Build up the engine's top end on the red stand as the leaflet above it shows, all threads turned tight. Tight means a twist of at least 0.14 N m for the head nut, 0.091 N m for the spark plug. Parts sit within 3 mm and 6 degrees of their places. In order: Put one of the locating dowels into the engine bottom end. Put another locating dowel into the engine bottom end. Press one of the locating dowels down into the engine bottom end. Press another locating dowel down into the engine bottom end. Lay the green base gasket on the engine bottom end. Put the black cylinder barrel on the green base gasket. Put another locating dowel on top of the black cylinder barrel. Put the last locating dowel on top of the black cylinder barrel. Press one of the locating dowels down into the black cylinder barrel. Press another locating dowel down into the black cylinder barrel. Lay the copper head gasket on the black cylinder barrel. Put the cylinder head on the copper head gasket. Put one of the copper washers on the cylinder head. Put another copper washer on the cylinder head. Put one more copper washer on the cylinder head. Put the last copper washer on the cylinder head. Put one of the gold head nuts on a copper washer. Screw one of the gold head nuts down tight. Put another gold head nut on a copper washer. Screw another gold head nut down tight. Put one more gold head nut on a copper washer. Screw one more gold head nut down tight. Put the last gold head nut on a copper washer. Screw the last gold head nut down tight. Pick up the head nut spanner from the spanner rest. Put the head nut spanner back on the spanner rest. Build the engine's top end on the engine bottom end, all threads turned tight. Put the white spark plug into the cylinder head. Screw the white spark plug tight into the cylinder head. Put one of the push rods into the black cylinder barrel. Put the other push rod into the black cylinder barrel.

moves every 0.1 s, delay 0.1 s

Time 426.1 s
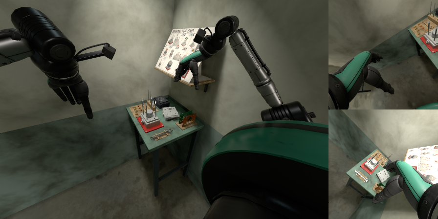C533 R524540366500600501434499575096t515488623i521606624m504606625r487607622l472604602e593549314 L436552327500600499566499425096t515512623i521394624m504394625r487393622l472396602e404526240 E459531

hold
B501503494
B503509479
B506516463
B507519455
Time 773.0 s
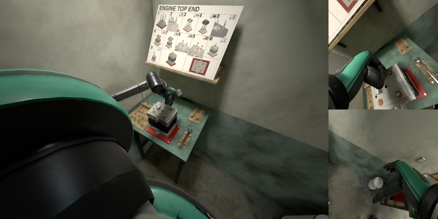C545 R644537223501600500568499573096t515488623i521606624m504606625r487607622l472604602e601550154 L507607363500600500445500417000t524455583i517452625m506457575r490460568l478461560e415573312 E543545

L479494509502495500500t499500498r500500499
L470493512504492500500t499500499
L464495514504490499500t499500499
L462501515504489499500
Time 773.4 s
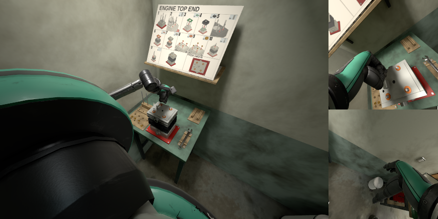C545 R644537223501600500568499573096t515488623i521606624m504606625r487607622l472604602e601550154 L497604368500600504452503412000t522456581i517453624m506457575r490460566l478461560e411573308 E543545

L462508514505489499500t499500500
L463516513505489499500
L463522511505489499500
L463527510504490499500e493509469
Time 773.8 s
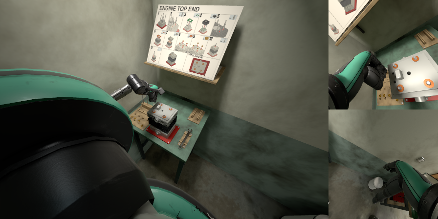C545 R644537223501600500568499573096t515488623i521606624m504606625r487607622l472604602e601550154 L482608374502600510466510406000t521456580i517453624m506457575r490460566l478461560e407577296 E543545

L464531508504491500500e495508470
L465534507504492500500e497507472
L465535507504492500500
L465537507503493500500
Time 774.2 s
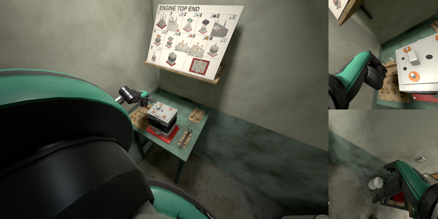C545 R644537223501600500568499573096t515488623i521606624m504606625r487607622l472604602e601550154 L467621377501599516478515404000t521456581i517453624m506457575r490460566l478461560e405580284 E543545

L466537506503494500500
L468536506503494500500
L469536507502494499500
L470535507502495499500
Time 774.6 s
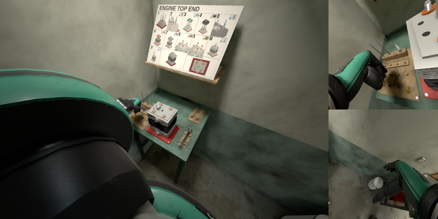C545 R644537223501600500568499573096t515488623i521606624m504606625r487607622l472604602e601550154 L453636380500598519487519403000t521456581i517453624m506457575r490460566l478461560e406584275 E543545

L473534507502496499500
L478531505501496499500
L485524504501497499500
L493516502
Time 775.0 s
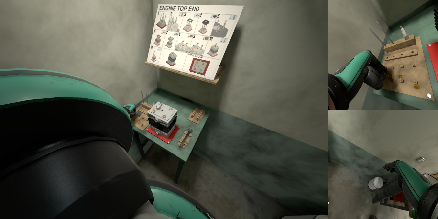C545 R644537223501600500568499573096t515488623i521606624m504606625r487607622l472604602e601550154 L443649382500598521493521402000t521456581i517453624m506457575r490460566l478461560e409587273 E543545

L498508501
hold
hold
hold
hold
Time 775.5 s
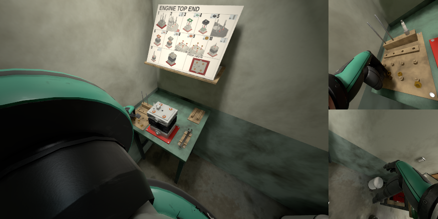C545 R644537223501600500568499573096t515488623i521606624m504606625r487607622l472604602e601550154 L442653383500598522494522403000t521456581i517453624m506457575r490460566l478461560e410588273 E543545

hold
L500502500
L500504499
L500507499
L500507499
L500507500
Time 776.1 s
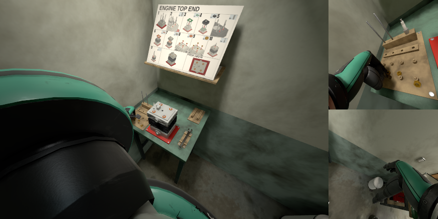C545 R644537223501600500568499573096t515488623i521606624m504606625r487607622l472604602e601550154 L442654383500598522494522403000t521456581i517453624m506457575r490460566l478461560e411589273 E543545

L501505500e501501501
L502503499e501501500
L503501497e501502498
L505501496e503503496
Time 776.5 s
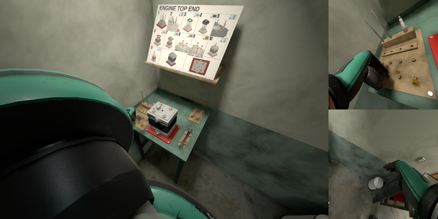C545 R644537223501600500568499573096t515488623i521606624m504606625r487607622l472604602e601550154 L442656383500598522494522403000t521456581i517453624m506457575r490460566l478461560e412589273 E543545

L506501495e503503495
L507501495e504503495
L507501495i500498501e503503495
L505501494e503502494
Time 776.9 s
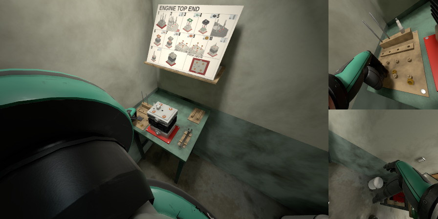C545 R644537223501600500568499573096t515488623i521606624m504606625r487607622l472604602e601550154 L444656381500598522494522403000t521456581i517453624m506457575r490460566l478461560e413590271 E543545

L503502493e501501494
L501502492e500500493
L500502493e500500493
L498502494e499499494
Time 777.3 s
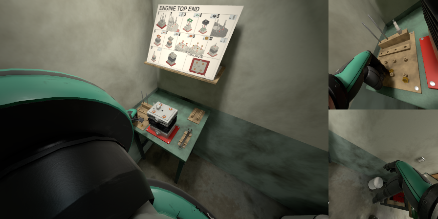C545 R644537223501600500568499573096t515488623i521606624m504606625r487607622l472604602e601550154 L446656378500598522494522403000t521456581i517450625m506457575r490460566l478461560e413591269 E543545

L498501495i500502499e498499496
L498498497e497498497
L499493499i500502499e496497498
L499485501e494494500
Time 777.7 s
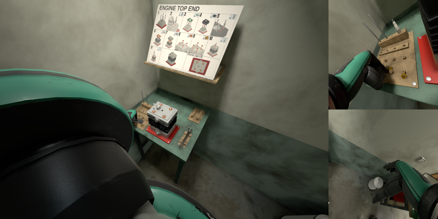C545 R644537223501600500568499573096t515488623i521606624m504606625r487607622l472604602e601550154 L446656376500598522494522403000t521456581i517452624m506457575r490460566l478461560e413590267 E543545

L500481501e493493500
L500482500i500499501e493494500
L500487500e495496499
L500493500e497498500
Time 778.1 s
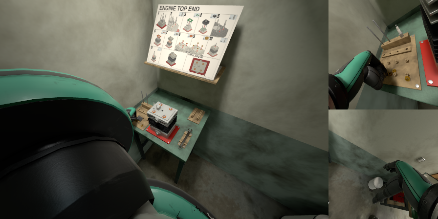C545 R644537223501600500568499573096t515488623i521606624m504606625r487607622l472604602e601550154 L446650376500598522494522403000t521456581i517452624m506457575r490460566l478461560e410588266 E543545

L500497500e499498500
Le500499500
hold
hold
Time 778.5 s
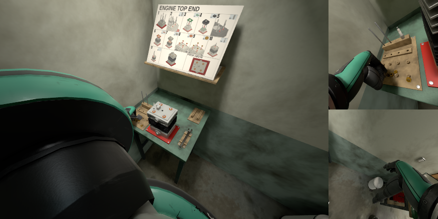C545 R644537223501600500568499573096t515488623i521606624m504606625r487607622l472604602e601550154 L446648376500598522494522403000t521456581i517452625m506457575r490460566l478461560e410588266 E543545

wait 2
Lt500499502i499497501
Lt499502517i498483503
Lt497519538i498469504
Lt495542539i498452499l501500500
Lt496551523i500462497
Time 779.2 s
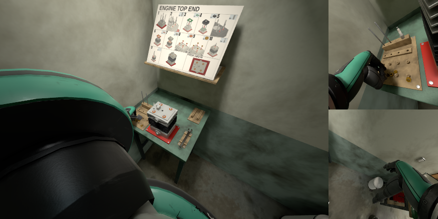C545 R644537223501600500568499573096t515488623i521606624m504606625r487607622l472604602e601550154 L446648376500598522494522403000t520459601i516437628m506457575r490460566l478461560e410588266 E543545

Lt498533506
Lt499516498i500489497
Lt499507498
hold
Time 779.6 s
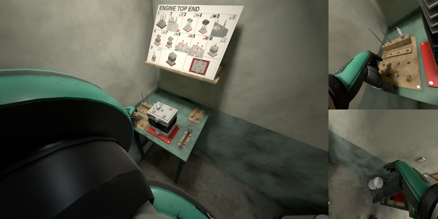C545 R644537223501600500568499573096t515488623i521606624m504606625r487607622l472604602e601550154 L446648376500598522494522403064t516508624i515399625m506457575r490460566l478461560e410588266 E543545

hold
hold
L500500501499501500500t500493501i500503501
L500500501497504501500t500488501i500508501
L500501502495507502500t500487501i500512501
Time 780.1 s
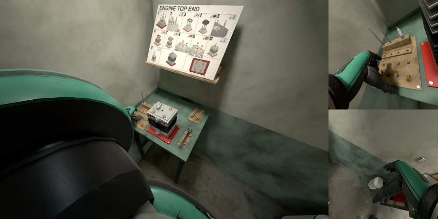C545 R644537223501600500568499573096t515488623i521606624m504606625r487607622l472604602e601550154 L446648376501598521493521403069t515510623i515396624m506457575r490460566l478461560e409587267 E543545

L500502503493510502500t500489498i500510500
L500502504492512502500t500489491i500506497
L501502504492513502500t501487483i500507489
L501502503493514502500i501511482
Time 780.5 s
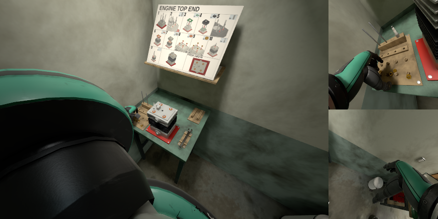C545 R644537223501600500568499573096t515488623i521606624m504606625r487607622l472604602e601550154 L446649377500599512480512403044t515493621i515410625m506457575r490460566l478461560e403579276 E543545

L500503502494514501500t501491491i501510485
L499504502495514500500t501490497i501510493
L499507502495513500500t501489499i501511499e495473528
L499512501496510500500t500496500i500503500e501487521
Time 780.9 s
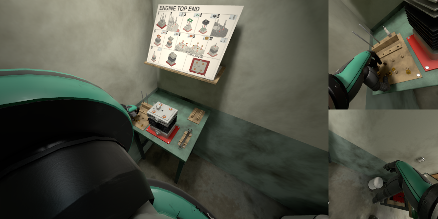C545 R644537223501600500568499573096t515488623i521606624m504606625r487607622l472604602e601550154 L446650377500600504461503408024t517480607i516424608m506457575r490460566l478461560e397566288 E543545

L499516501498507500500t499500499i500501499m500500498r500500498l501499499e504497514
L499515500t499505500i500503500m500500499r500499500l501500500
L500512500t500499500r500500501
L500507499t501497500i501504500m500500501r500500501
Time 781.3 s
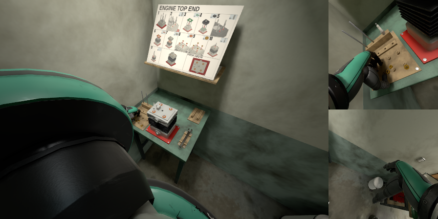C545 R644537223501600500568499573096t515488623i521606624m504606625r487607622l472604602e601550154 L445656378500600500451500413018t516476606i517430607m506457573r490460565l479461559e398563295 E543545

Lt501496500
Lt500499500i500501500
Lt500499499i500503499m500500499r500500499l500500499
Lt500499500i500501500m501500500l499500500
Li500501500l500499500
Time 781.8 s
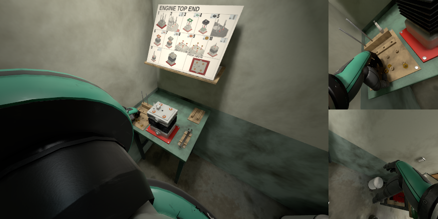C545 R644537223501600500568499573096t515488623i521606624m504606625r487607622l472604602e601550154 L445658378500600500451500413012t517473606i518435607m506457574r490460566l479461559e399564295 E543545

Lt500497499i500503499m500500498r500500498l500499498
Lt501499500i500499500m499500500r500500501l501500500
Li500499500r500500501
Lt500501501
hold
L500501500
L500503500
L501505500499500500500
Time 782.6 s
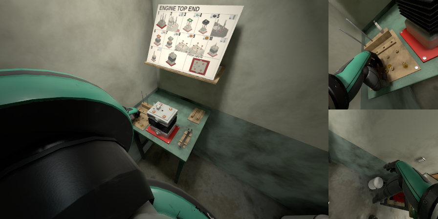C545 R644537223501600500568499573096t515488623i521606624m504606625r487607622l472604602e601550154 L445658377500600500451500413011t517472607i518435607m506457574r490460566l479461559e399564295 E543545

L501507500
L500508500500501501500
L500508500500501501500
L501506500
